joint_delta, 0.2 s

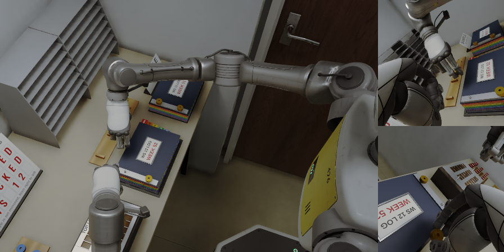R joints 55 29 -39 74 90 -89 -68, 675 -103 89, 0 0 -100, -35 94 0, 14, tips 16 36 133, 25 68 135, 6 65 134, -11 47 60. L joints 82 62 -110 106 -12 -1 98, 618 90 161, 13 -23 -96, -49 83 -27, 0, tips 25 -68 94, 24 -58 110, 6 -43 69, -11 -41 63. Torso joints 776. Base. Camera 346 483 1128, 12 -56 -82, -95 -31 8

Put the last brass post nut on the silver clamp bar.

R538448471465519444417486t499507498i499496499m500497499r500499500 L499500501500500500500500t499502510i499508465m500500500r500500500 B500500500
